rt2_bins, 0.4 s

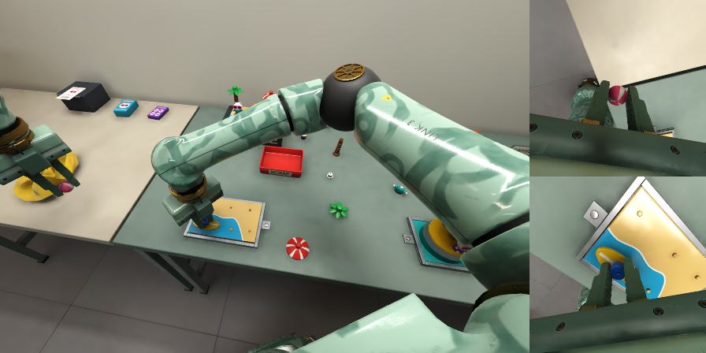R 459 29 35, 0 1 -100, 42 -91 -1, 17. L 585 288 137, -1 0 -100, 53 -85 0, 23. Base. Head -20 50. Camera 176 -26 497, 60 -22 -77, -34 -94 0

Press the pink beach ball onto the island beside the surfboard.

0 128 127 132 128 128 128 255 128 128 128 128 128 128 252 128 128 128 128 128
